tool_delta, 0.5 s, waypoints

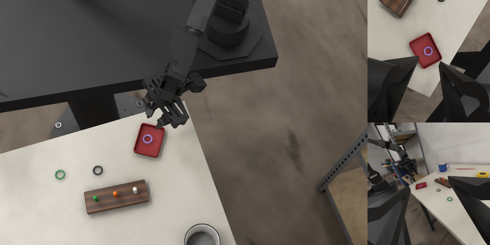R -452 1144 532, 94 6 -33, -33 -1 -95, 66. L -68 1234 535, -29 94 -18, -56 -1 83, 36. Camera 1339, 1 92 39, 100 -1 0

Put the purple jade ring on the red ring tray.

done
